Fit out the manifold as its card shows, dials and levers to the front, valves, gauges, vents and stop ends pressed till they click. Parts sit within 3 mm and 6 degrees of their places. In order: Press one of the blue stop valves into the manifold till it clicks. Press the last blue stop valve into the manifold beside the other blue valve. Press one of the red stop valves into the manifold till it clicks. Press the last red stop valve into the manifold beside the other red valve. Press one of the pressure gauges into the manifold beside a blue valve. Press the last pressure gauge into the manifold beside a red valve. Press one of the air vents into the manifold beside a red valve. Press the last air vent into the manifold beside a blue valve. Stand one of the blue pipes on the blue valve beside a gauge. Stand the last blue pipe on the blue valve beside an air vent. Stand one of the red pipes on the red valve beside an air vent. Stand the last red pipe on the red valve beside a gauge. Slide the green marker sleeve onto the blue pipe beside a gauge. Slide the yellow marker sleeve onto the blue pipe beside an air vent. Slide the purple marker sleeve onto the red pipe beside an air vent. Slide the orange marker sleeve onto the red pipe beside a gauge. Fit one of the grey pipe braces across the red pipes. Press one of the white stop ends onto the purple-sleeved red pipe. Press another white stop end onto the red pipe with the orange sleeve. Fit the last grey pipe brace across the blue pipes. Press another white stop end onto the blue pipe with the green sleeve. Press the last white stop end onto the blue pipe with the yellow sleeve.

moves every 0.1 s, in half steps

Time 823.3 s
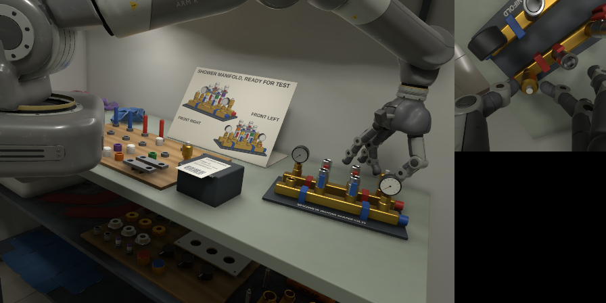C518 R603556431499600503454497589033t500470674i530596676m500526677r470597676e514468395

R466430511t500495501i500517491m500507501r500516491
R442432517500498500500t500495501i500521487r500516490
R423446524i500516488r500513491e452412482
R410464528500496500500i500510491
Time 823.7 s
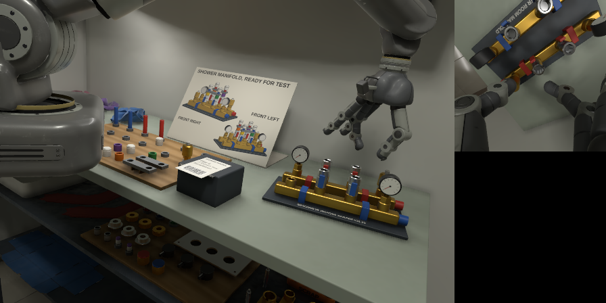C518 R590543436500600503453497588044t500466675i530616664m500532677r470614666e506451392

R404478529500496500500i500509492r500508494
R400488530500496500500i500509492
R399496532500496500500r500505496
R402502530500496500500i500505496r500505496
